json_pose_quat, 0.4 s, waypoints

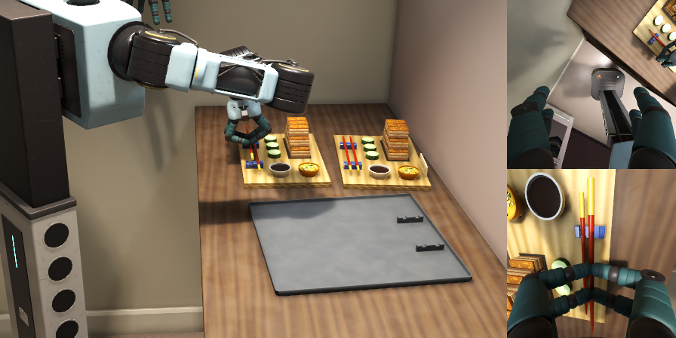R 431 -100 51, 14 -10 -98, -80 57 -17, 0, tips 19 -6 109, 19 7 109, -19 7 109, -19 -6 109. L 349 219 335, 0 0 -100, 0 -100 0, 112, tips 19 66 131, 19 -66 131, -19 -66 131, -19 66 131. Base. Camera -676 -1403 789, 59 69 -43, 76 -65 2
{"right": {"position": [0.431, -0.100, 0.051], "rotation": [0.040, -0.455, 0.886, -0.078], "gripper": 0.000, "thumb": [0.019, -0.006, 0.109], "index": [0.019, 0.007, 0.109], "middle": [-0.019, 0.007, 0.109], "ring": [-0.019, -0.006, 0.109]}, "left": {"position": [0.349, 0.219, 0.335], "rotation": [0.001, 1.000, 0.001, -0.001], "gripper": 0.112, "thumb": [0.019, 0.066, 0.131], "index": [0.019, -0.066, 0.131], "middle": [-0.019, -0.066, 0.131], "ring": [-0.019, 0.066, 0.131]}, "base": [0.000, 0.000, 0.000]}

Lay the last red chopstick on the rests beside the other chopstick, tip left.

{"right": {"position": [0.431, -0.100, 0.045], "thumb": [0.019, 0.001, 0.103], "index": [0.019, -0.005, 0.099], "middle": [-0.019, -0.005, 0.099], "ring": [-0.019, 0.005, 0.099]}, "left": {"rotation": [0.000, 1.000, 0.001, 0.000]}}
